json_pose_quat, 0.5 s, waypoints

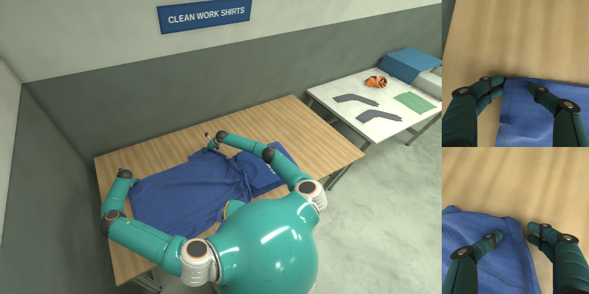R 691 -120 22, 46 18 -87, 41 -91 3, 40, tips 0 -29 146, 12 28 147, -12 28 147. L 640 406 19, 38 10 -92, 11 -99 -7, 39, tips 0 28 145, 12 -27 146, -12 -28 146. Base. Camera -116 265 1099, 55 -34 -76, -48 -88 4
{"right": {"position": [0.691, -0.120, 0.022], "rotation": [0.039, -0.945, -0.204, -0.252], "gripper": 0.040, "thumb": [0.000, -0.029, 0.146], "index": [0.012, 0.028, 0.147], "middle": [-0.012, 0.028, 0.147]}, "left": {"position": [0.640, 0.406, 0.019], "rotation": [0.044, -0.978, -0.046, -0.198], "gripper": 0.039, "thumb": [0.000, 0.028, 0.145], "index": [0.012, -0.027, 0.146], "middle": [-0.012, -0.028, 0.146]}, "base": [0.000, 0.000, 0.000]}

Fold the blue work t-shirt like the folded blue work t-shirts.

{"right": {"position": [0.694, -0.119, 0.024], "rotation": [0.039, -0.945, -0.204, -0.253]}, "left": {"position": [0.639, 0.407, 0.011], "rotation": [0.044, -0.979, -0.046, -0.195], "gripper": 0.041, "thumb": [0.000, 0.030, 0.146], "index": [0.012, -0.028, 0.147], "middle": [-0.012, -0.028, 0.147]}}
